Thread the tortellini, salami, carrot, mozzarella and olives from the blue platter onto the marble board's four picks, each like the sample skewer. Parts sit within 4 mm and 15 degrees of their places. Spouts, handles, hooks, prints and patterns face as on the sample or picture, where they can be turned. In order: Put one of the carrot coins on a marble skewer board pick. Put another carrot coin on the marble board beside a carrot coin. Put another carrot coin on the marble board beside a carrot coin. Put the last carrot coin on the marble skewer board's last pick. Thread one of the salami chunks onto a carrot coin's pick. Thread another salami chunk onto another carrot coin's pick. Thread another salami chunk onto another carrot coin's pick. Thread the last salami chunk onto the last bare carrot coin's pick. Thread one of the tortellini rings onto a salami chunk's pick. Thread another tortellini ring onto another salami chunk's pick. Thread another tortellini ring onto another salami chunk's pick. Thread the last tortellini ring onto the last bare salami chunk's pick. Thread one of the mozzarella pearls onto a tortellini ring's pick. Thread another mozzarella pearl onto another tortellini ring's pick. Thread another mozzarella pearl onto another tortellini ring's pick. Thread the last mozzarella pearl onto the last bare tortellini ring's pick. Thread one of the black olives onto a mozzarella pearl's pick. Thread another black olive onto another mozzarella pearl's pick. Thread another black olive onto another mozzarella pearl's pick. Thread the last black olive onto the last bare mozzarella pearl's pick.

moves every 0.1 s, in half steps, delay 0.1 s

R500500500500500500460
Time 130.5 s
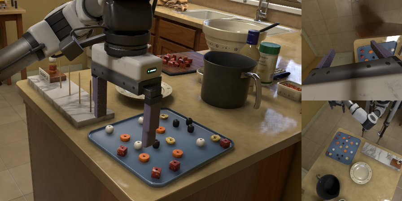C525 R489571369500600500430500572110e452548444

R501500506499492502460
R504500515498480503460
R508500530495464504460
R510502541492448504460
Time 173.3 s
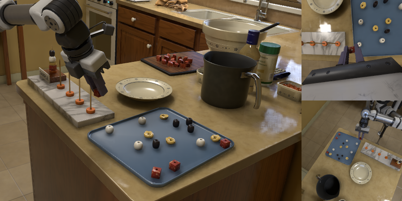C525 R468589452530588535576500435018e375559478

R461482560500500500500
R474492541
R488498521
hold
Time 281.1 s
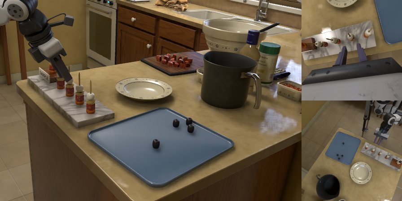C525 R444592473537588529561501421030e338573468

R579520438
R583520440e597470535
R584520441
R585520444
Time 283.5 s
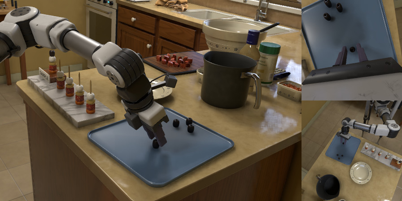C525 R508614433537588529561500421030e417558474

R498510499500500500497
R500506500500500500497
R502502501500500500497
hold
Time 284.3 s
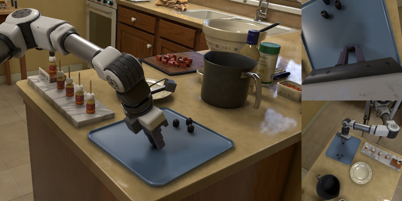C525 R508616433537588529561500421018e417559474

R500500500500500500497
hold
R500500500500500500497
R500496500500500500497
R500482500498500499497
R496464502500500500497
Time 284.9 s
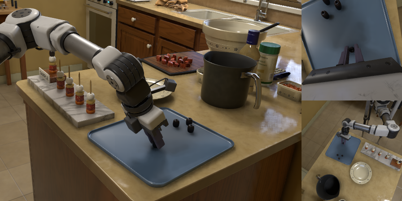C525 R508615433537588529561500421017e417559474

R483448510500500500497
R467440523500500500497
R447444539499500502497e431490516
R430452549499500502497
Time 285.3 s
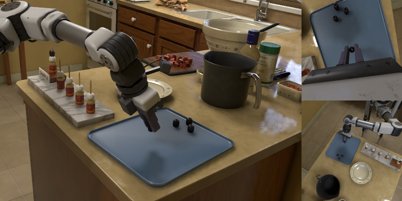C525 R503604436538588528561500420017e411555474

R422458553500500500497
R422460553500500500497
R423460556500500500497
R423462556500500500497
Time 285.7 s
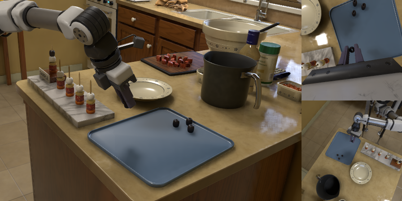C525 R486595447538588528560499420017e390555478

R421462555500500500497
R422464553502500501497
R424468554502500501497e415528490
R428476552499500502497
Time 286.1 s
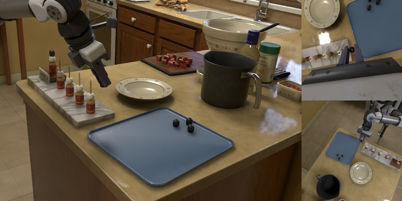C525 R469586459538588528560500420017e369558477

R444486539499500502497
R463494525500498500497
R482500512500498500497
R494502505502500501497
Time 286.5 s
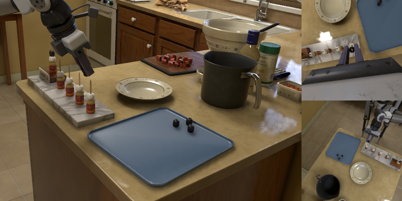C525 R459584467538588528561499420017e355564474

R500500500502500501497
R501500498500500500497
R501500498500500500497
hold
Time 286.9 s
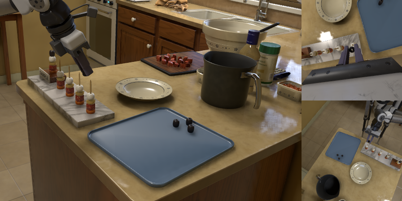C525 R458584467538588528560500420017e355564474

R503502502500500500497
R508502506500500500497
R513506509500500500497
R513508509500500500497
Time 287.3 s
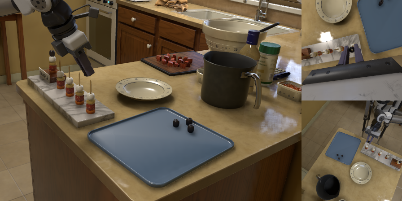C525 R459584467538588528560500420017e355564474

R510510507500500500497
R507512505500500500497
R503514502500500500497
R500518500
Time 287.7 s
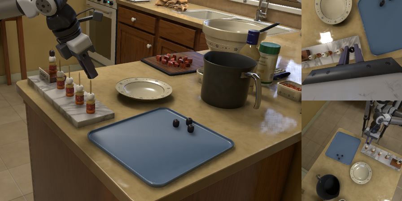C525 R461587469537588528560500420017e357564475

R500524500
R500532500
R500540500500500500497
R500544500500500500497
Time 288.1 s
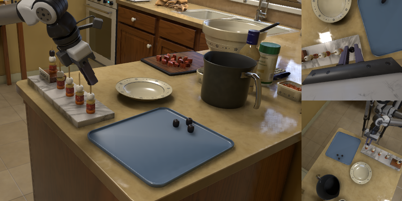C525 R461592469537588529560500420017e356567476

R500538500500500500497
R500526500499500502497
R500514500497500501512
R500504500
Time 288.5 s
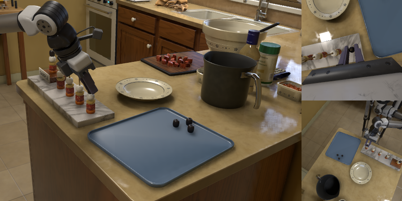C525 R461598469537588528560500420017e355570476

R500500500500500500500
R500498500
hold
hold
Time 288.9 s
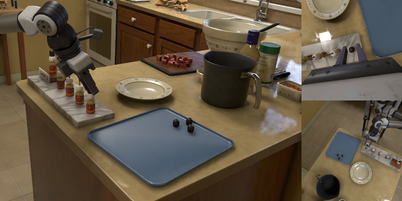C525 R461598469538588528560500420029e355570476

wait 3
R502480501
R504458501
R516444499
R534442497
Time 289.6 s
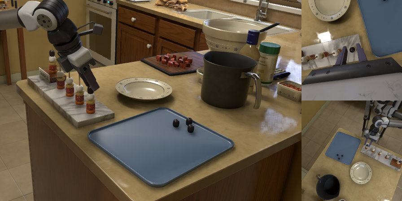C525 R462594469538588528560500420029e356568476

R563468493
R586500491
R597528489
R598542488500500500500e597500514
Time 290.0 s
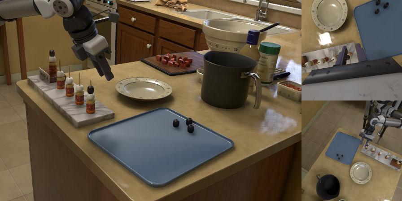C525 R474587468537588528560500420029e369560478

R598548488e597510511
R600548489
R600548489
R600546489
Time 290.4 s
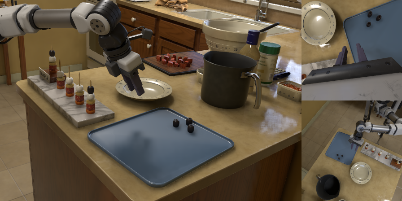C525 R496596465537589528561500420029e390561480

R597544489
R593540489
R572532491
R548522494
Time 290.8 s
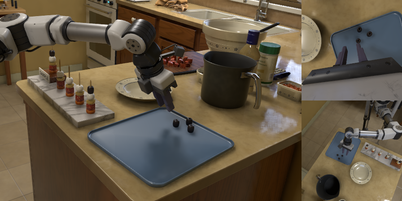C525 R516605463537589528561500420029e410564477

R523510499
hold
hold
hold
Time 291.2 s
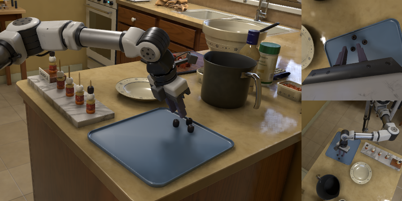C525 R523608462537588528561500420029e416565476

R500512500
R498522499
R498530499
R500530500
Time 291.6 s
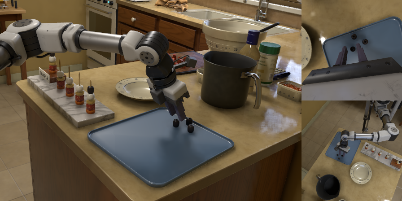C525 R523611462538588528561500420029e416566476

R501524498
R500516500500500500497
R500510500500500500497
hold
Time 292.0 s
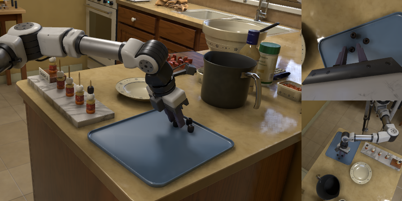C525 R523615462538588528561500420029e416569477

hold
R500500500500500500497
hold
R500500500500500500497
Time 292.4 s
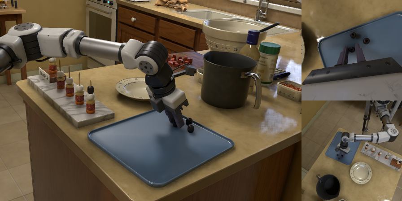C525 R523616462538588528561500420023e416569477

hold
R500500500500500500497
hold
R500500500500500500497
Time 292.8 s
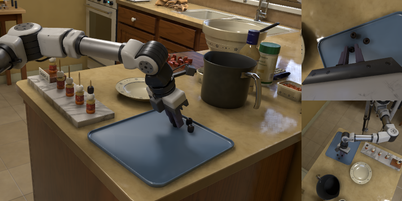C525 R523616462538588528561500420017e416569477

hold
R500498500500500500497
R500480500500500500497
R497460501502500501497
R478442504502500501497
R456432511500500500497
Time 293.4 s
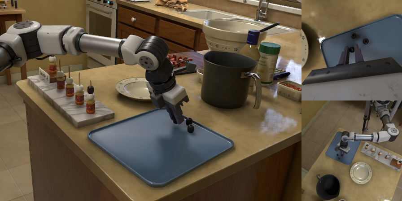C525 R522612462537588528561500420017e416567477

R429436519500500500497
R412448522500500500497
R404458523500500500497
R403464525499500502497e404496509
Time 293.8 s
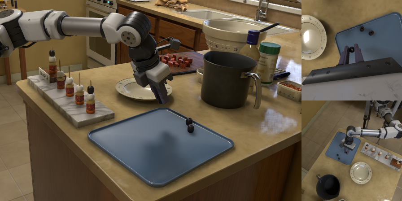C525 R509599465537588529561500420016e402561478

R400468526499500502497e403506506
R398472524500500500497
R398474524500500500497
R398476524499500502497
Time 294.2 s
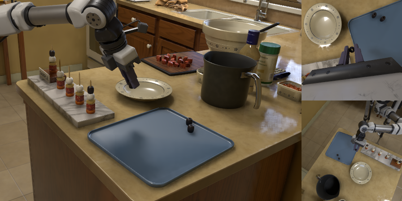C525 R487591470538588529560500420016e381561480

R397476526499500502497
R395478525500500500497
R398482524500500500497
R406486523499500502497
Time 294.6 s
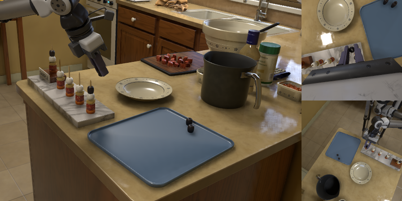C525 R468587475538588528560500420016e359564476

R427492518499498502497
R450498512500498500497
R477500506500500500497
R493502503499500502497
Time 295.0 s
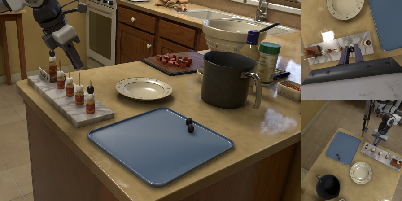C525 R450584479537588529561500421016e344568470

R502500501499500502497
R502500501500500500497
R500500500500500500497
R505502503500500500497
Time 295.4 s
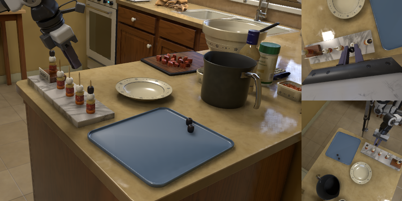C525 R448584480537588528561500420016e343569470

R512504508500500500497
R514508512500500500497
R512508511500500500497
R507510507500500500497
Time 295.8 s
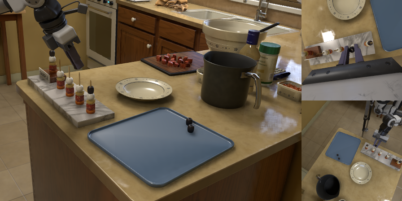C525 R450585481537588528561500420016e345569471

R505512503500500500497
R502516501500500500497
R500520500500500500497
R500528500501500498497
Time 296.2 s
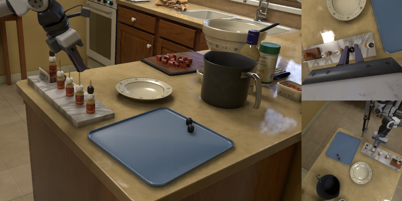C525 R451588482537589528560500420016e346570471

R500536500500500500497
R500542500500500500497e496530502
R500542500500500500497
R500534500500500500497
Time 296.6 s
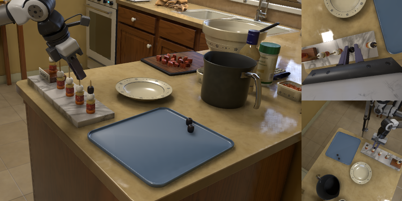C525 R451593482537588528561500420016e344574471

R500520500500500500513
R500506500
R500500500
hold
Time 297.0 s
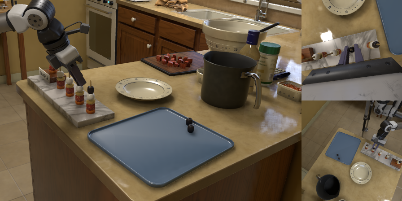C525 R451598482538588529561500421016e343577471

R500498500
hold
hold
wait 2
R500480500
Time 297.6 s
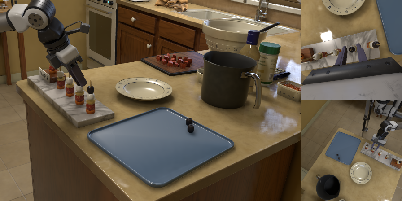C525 R451598482538588529561500420029e344577471

R503458499
R514434497
R531424494
R556442490499500502500
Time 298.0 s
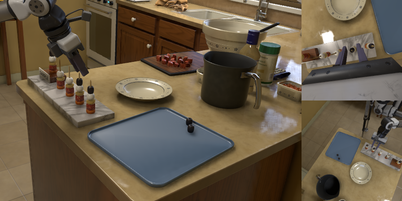C525 R452590482538588528561500420029e346572472

R579474484
R594508480
R599532480
R599542480
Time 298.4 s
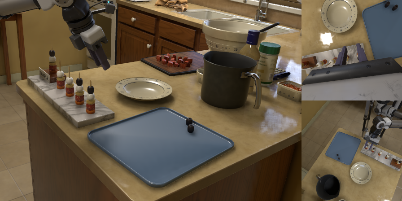C525 R470584478537589528561500420029e362562476

R597546479
R597546479
R599544480
R600542479
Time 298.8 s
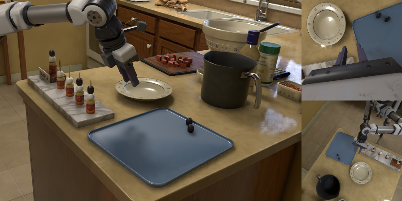C525 R491593474537589528561500420029e382561480

R600540479e599514498
R600538479e599520493
R600538479
R599536480
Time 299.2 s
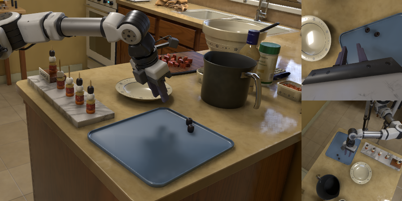C525 R513601469537589528561500420029e403563479

R591534480
R571526486
R547518491
R524508497
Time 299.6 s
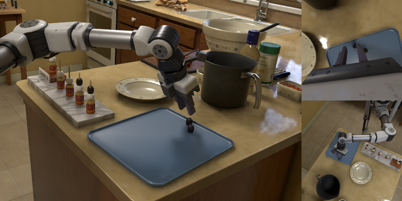C525 R530607466537589528561500420029e421566474

hold
hold
hold
R500510500
R500522500502500501500
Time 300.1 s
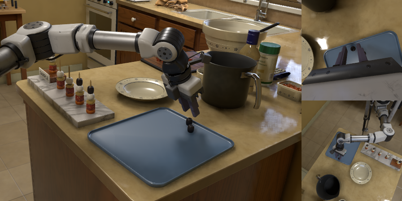C525 R532608465537588528561500420029e424567473

R500530500
R501530498
R500524500
R500516500500500500497
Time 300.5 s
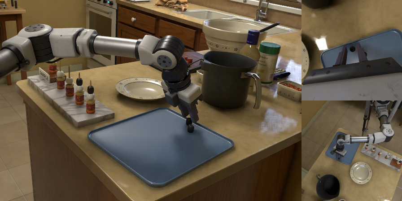C525 R532613465537588529561501421029e424569474

R500508500
R500504500
R500502500500500500497
R499500502500500500497
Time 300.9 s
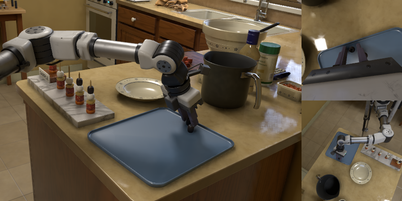C525 R532616465537588529561501420029e424570474

R499500502500500500497
R500500500
R500500500500500500497
hold
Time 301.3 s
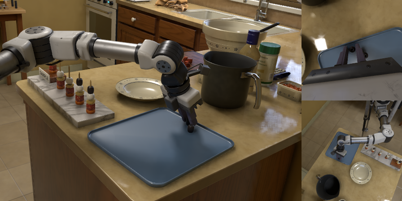C525 R532616466537588529561501420023e424570474

R500500500500500500497
hold
R500500500500500500497
R500496500
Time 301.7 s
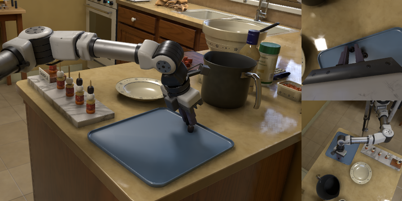C525 R532616466537588529561501420018e424570474

R500480500500500500497
R497462501498500499497
R479446505498500499497
R457438514500500500497
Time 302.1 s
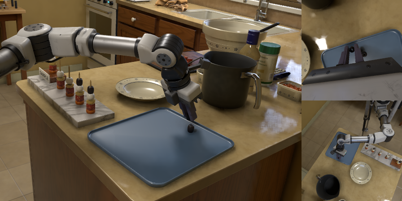C525 R532610466537588528561500421017e424568474

R432442521500500500497
R414454526500500500497
R406462530500500500497
R402468529500500500497
